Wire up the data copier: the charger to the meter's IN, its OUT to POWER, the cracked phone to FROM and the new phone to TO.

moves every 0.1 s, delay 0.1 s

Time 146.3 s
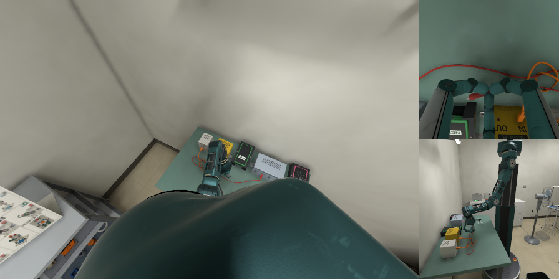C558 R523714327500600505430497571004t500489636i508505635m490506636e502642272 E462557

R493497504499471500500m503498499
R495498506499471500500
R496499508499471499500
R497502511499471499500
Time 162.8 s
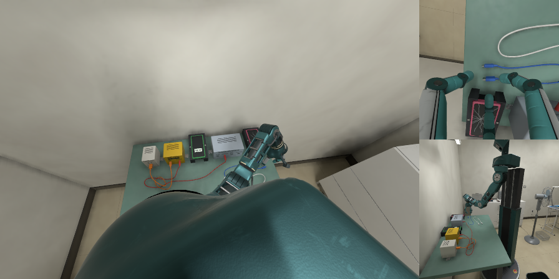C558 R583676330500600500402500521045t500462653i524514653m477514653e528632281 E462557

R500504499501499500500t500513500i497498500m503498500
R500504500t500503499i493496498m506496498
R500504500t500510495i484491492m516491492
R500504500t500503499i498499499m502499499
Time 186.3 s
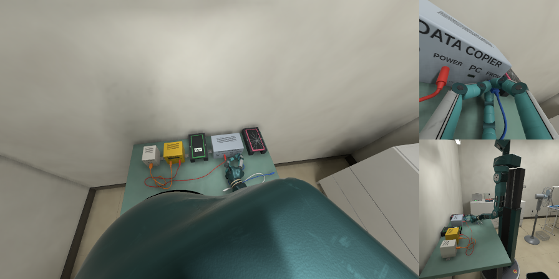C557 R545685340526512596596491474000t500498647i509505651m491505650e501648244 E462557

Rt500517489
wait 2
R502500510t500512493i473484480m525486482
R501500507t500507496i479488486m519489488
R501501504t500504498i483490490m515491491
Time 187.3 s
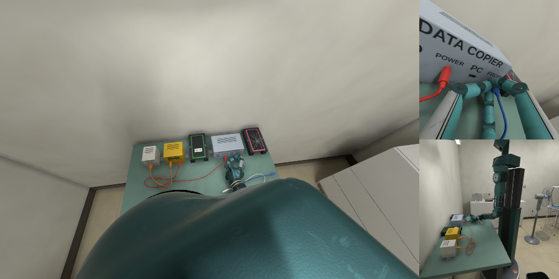C558 R545686338526512596596491475002t500496649i510506652m490506651e500648242 E462557

Rm507496496
Rt500499500i492495496m506496497
Ri493495496m505497497
Rt500499500
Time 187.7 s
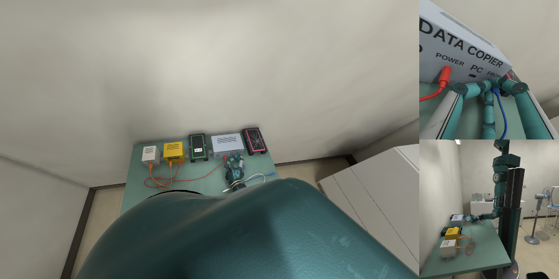C558 R545686338526512596596491475003t500495649i511506652m489506652e500648242 E462557

Ri493496497m505497498
Ri494496497
Rm504497498
Ri494496497m504497498
Ri494496497m504497498
Ri494496497m504497498
Ri495496497m504497498
Rt500502499i491494495m507495496
R500500504t500511494i481488487m518489488
R499500506t500519487i470482476m528483477
R499500509t500521485i467480471m532481473
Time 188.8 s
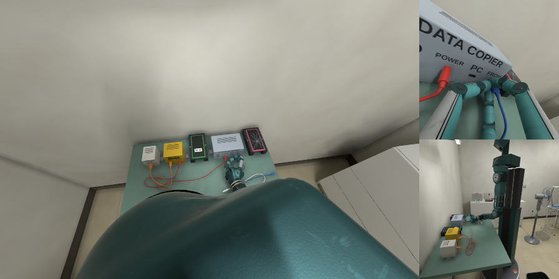C558 R545686338526512596596491475001t500497648i510506652m490506651e500648242 E462557

R499500512t500519486i467480472m531481473
R499500514i467480472m531481473
R500500515t500517488
hold
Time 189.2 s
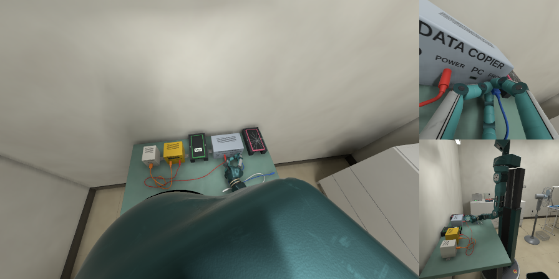C557 R544686341527512596596491474000t500499647i509505651m490506650e501648244 E462557

hold
hold
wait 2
R501499510
R501499507
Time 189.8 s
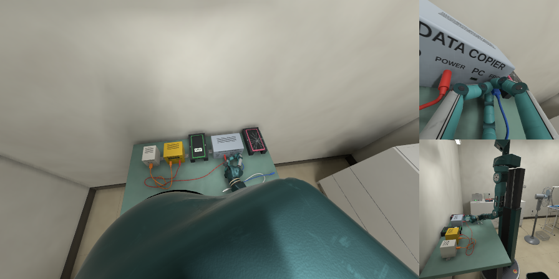C557 R544686341527512596596492474000t500499647i509505651m490506650e500648244 E462557

R501499504
R501499501
R501499499
R501499497
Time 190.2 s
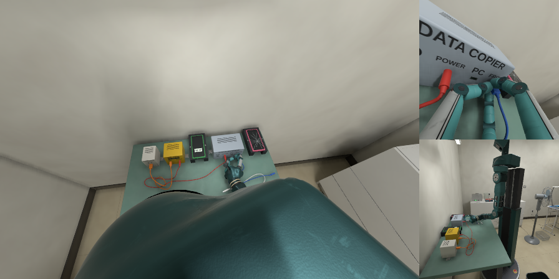C558 R545686339526512596596491475000t500499647i509505651m490506651e500648242 E462557

hold
hold
hold
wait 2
Rt500509494i481489488m518490489
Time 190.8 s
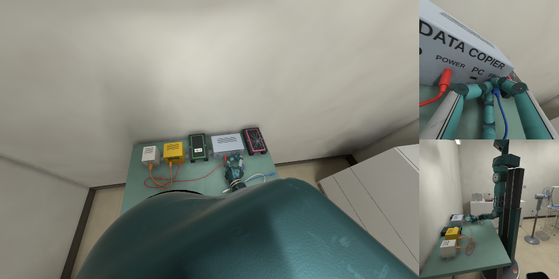C558 R545686339526512596596491475000t500499647i509505652m490506651e500648242 E462557

Rt500499500i499500500m501500500
Ri501500500m499500500
Rt500499499i501501499m499500499
Rt500498500i501501499m499500499
Rt500498500i502501499m499501499
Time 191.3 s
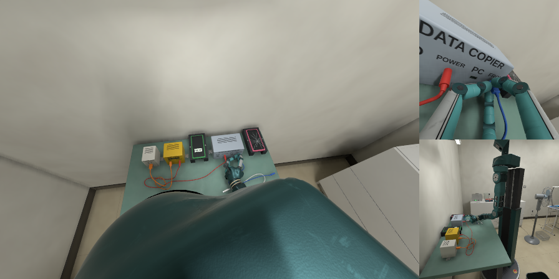C558 R545685338526512596596491475004t500496648i512507652m487507652e500648242 E462557

R500500499t500490502i504502500m496502500
Rt500487504m495503501
Rm494504501
Rt500493503m494503501
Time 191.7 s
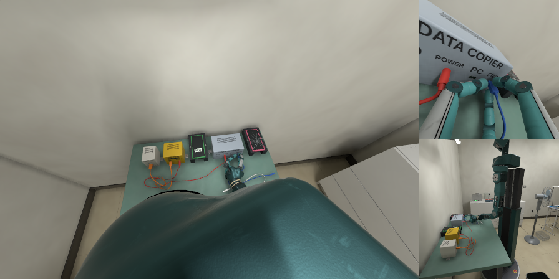C558 R545685338526512596596491475017t500485651i515509652m484509652e500648242 E462557

R498501499t500495502m494503501
R497501496t500495502
R494501492t500494502m495503501
R491500486
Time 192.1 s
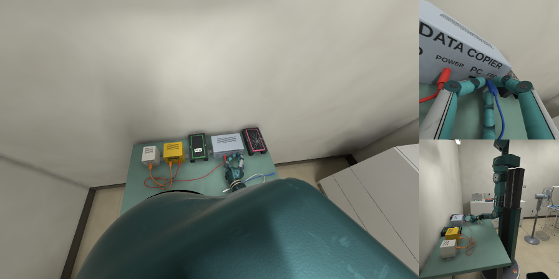C558 R544685337526512596596491475022t500481653i515509652m481511652e499648241 E462557

R491496482501501503500t500496501i501501501
R495488480502503506500t500499500
R502478482503505511500t500502499i501501500
R511469484504508517500m502499501
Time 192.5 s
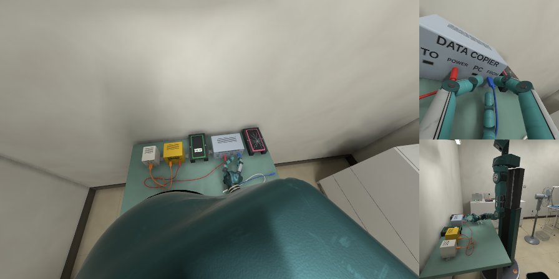C558 R543680329528513595596499471027t500479653i516509653m478513653e492648236 E462557

R518466486505511522500m504498500
R522469487506512525500m505497500
R524476488506513527500
R525484489506513527500
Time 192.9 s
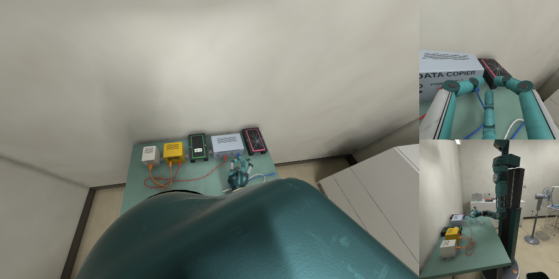C558 R552667324539518590584534457023t500480652i516510652m482510653e487648234 E462557

R525490488507513527500
R525495488507513527500
R524498488506513527500
R524501488506513527500
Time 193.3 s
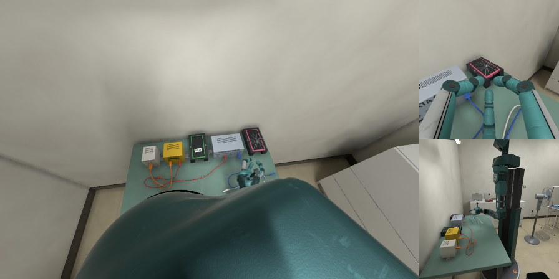C558 R563665319546528584554566449022t500480652i516510652m483510653e486648235 E462557

R525505488506513527500
R525509488506513527500
R525516488506513527500
R525524488506513527500
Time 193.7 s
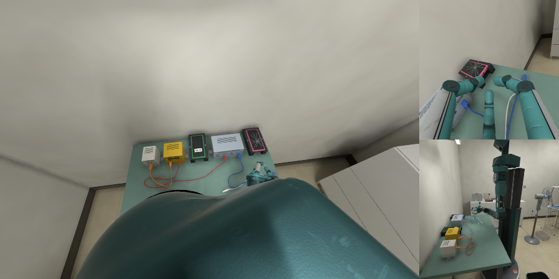C558 R573669313547540579514585449022t500480652i516510652m483510653e488648236 E462557

R523530489505512525500
R520532491504510521500
R516528493503508516500
R510520495502505511500
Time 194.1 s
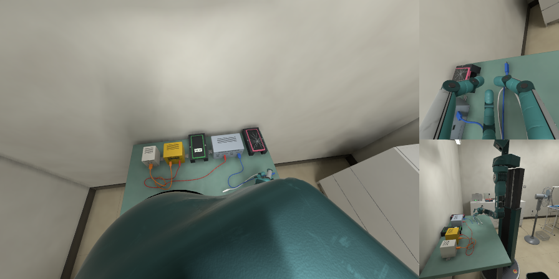C558 R582682309544549575480587455022t500480652i516510652m483510653e493648238 E462557

R505512497501503506500
hold
R500501500
hold
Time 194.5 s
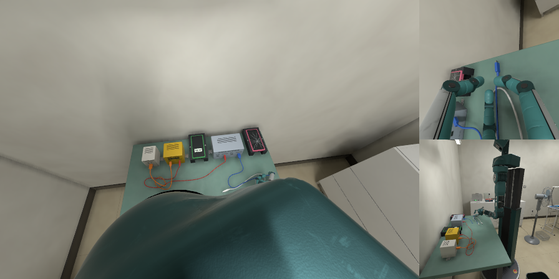C558 R583685309543551574474586456022t500480652i516510652m483510653e494648239 E462557

hold
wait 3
R502500502500502500500
R505502504500504499500
R509504507500506499500
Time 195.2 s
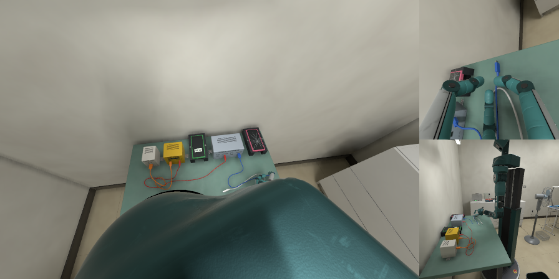C558 R584685309545551574473586457022t500480652i516510652m483510653e495648239 E462557

R513505509500509499500
R515506511500511500500
R515509511499510501500
R512509508499508501500
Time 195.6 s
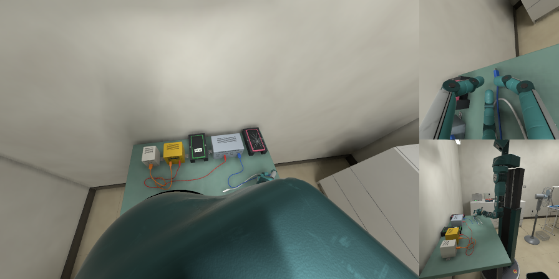C558 R589688313554551567468586460022t500480652i516510652m483510653e499648240 E462557

R508509505499505500500
R505508503
R503507501
R501505500
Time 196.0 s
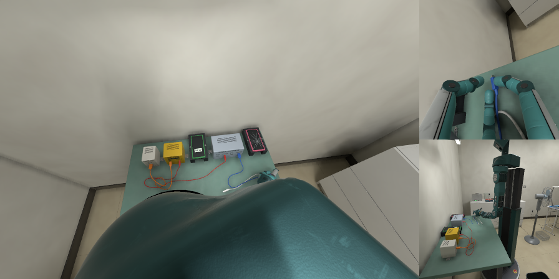C558 R593691315558552563466586461022t500480652i516510652m483510653e502648242 E462557

R501504500
Rm499501500
hold
Rt500502500i499499501m502499500
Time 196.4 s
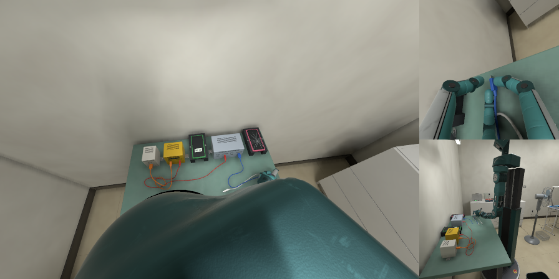C558 R593692315558551563466586462020t500480652i516509652m485509652e502648243 E462557

Rt500505500i497498500m503498500
hold
Rt500505500i497498500m503498500
Rt500505500i497498501m503498501
Rt500505500i501501500m499501500
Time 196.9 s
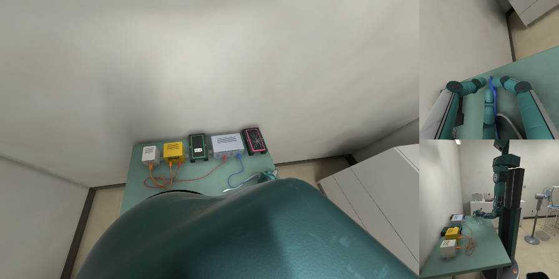C558 R593692315558551563466586461011t500486652i513507652m488507652e502648243 E462557

Rt500505500i502501500
Rt500505500m498501500
Rt500505500
Rt500501500i499499500m501500500
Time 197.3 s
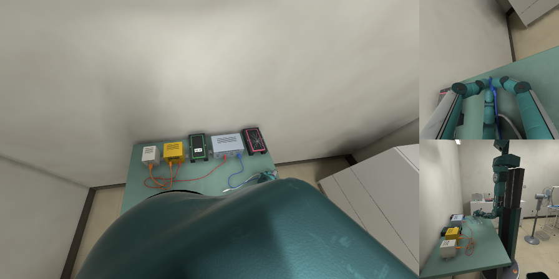C558 R593692315558551563466586461007t500493652i513507652m488507652e502648243 E462557

Rt500502498i495497498m505497498
Rt500505496i491495495m509495495
Rt500507496i490494495m509495495
Rt500505497i491495495
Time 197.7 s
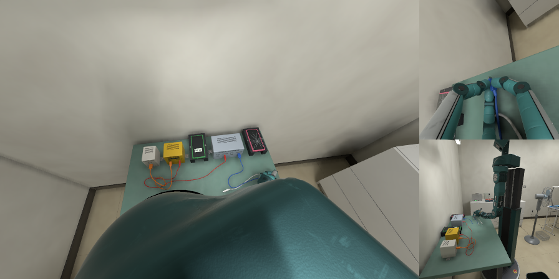C558 R593692315558552563466586461003t500495651i511506651m490506651e502648243 E462557

hold
hold
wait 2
R500499500t500509494i485491491m514492491
R500496500t500516490i478487484m522487484
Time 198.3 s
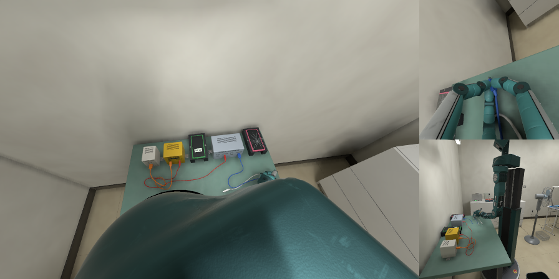C558 R593692315558552563466586461003t500495651i511506651m490506651e502648243 E462557

R499490501500499499500i477487483
R499484502499498497500t500514491
R498480504497496492500i477486483
R496477506495493487500
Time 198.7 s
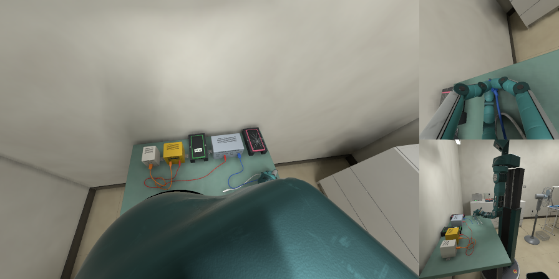C558 R593688316558551564469586460000t500497649i510506651m491505650e500648241 E462557

R493478509493489482500
R492480511491486478500
R492484512491485476500
R492488512491485476500
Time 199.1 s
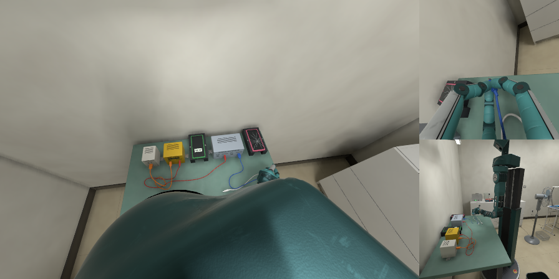C558 R590678320560541568501585448000t500497649i510506651m491505650e501648241 E462557

R492493512491484476500
R492496512490484476500t500512492i477486482
R492498512490485476500
R492500512490485476500
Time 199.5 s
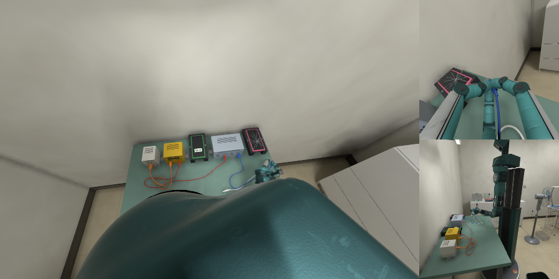C558 R586675325557530577541570442000t500497649i510506651m491505650e505648244 E462557

R492501512491484476500t500515490i477487483m522488484
R493502512491484476500
R493504512490485476500
R493507512490485476500
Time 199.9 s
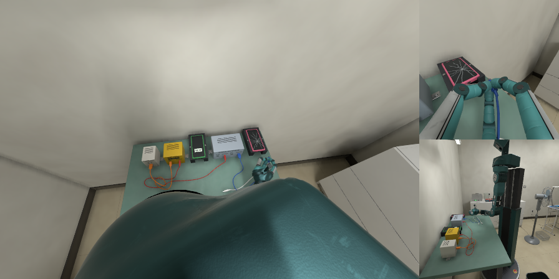C558 R583676330548522585574541447000t500497649i510506651m491505650e513647247 E462557

R492511512490484476500
R492514512490485476500
R493517511491486478500
R495518510492488482500
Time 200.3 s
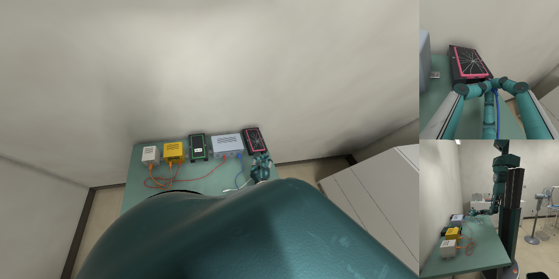C558 R579681335536519591593505462000t500497649i510506651m491505650e520645251 E462557

R496514507495491487500
R497509504497495492500
R498504502498498496500
hold
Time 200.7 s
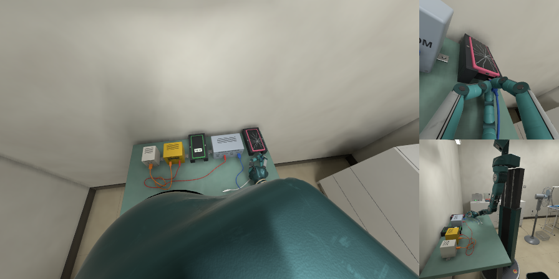C558 R577686338529519594595486473000t500497649i510506651m491505650e524643253 E462557

hold
hold
hold
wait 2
R500500500
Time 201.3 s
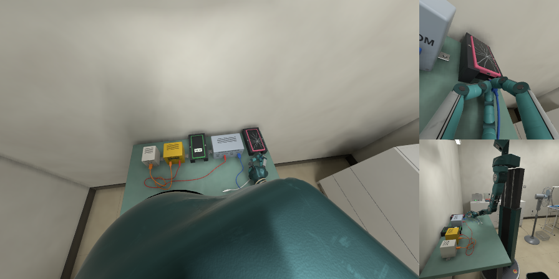C558 R577686338529519594595486473000t500497649i510506651m491505650e524643253 E462557

R501500501501499501500
R501500502502499501500
R500499502503499501500
R499499503503499501500
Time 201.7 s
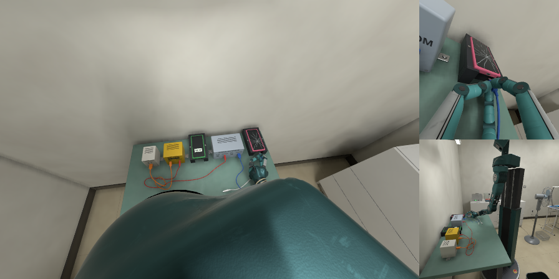C558 R577686339528517594596488474000t500497649i510506651m491505650e526643254 E462557

R500499504502499501500
R499500505501499501500
R499500505
R500500505
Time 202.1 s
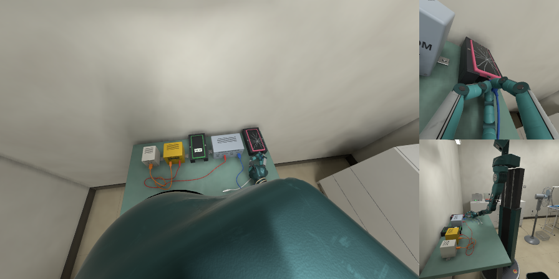C558 R577686341527516595596489475000t500497649i510506651m491505650e528642255 E462557

hold
R500500502
R500501502
R500500503
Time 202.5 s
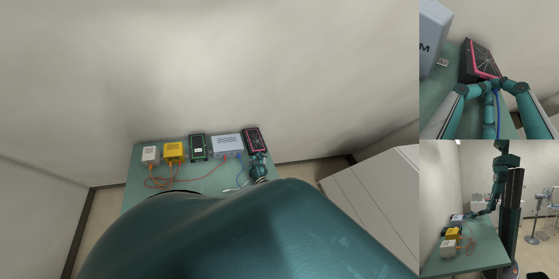C558 R577686342527516595596489475000t500498649i510506651m491505650e528641256 E462557

R499500504
R499500507
R499500510
R499499511
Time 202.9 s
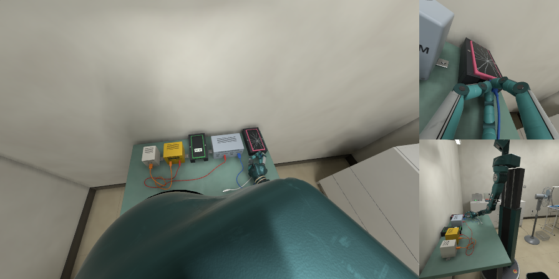C557 R577686344527516595596490475000t500498649i510506651m492505650e529641258 E462557

R500499510
R500499508
hold
hold
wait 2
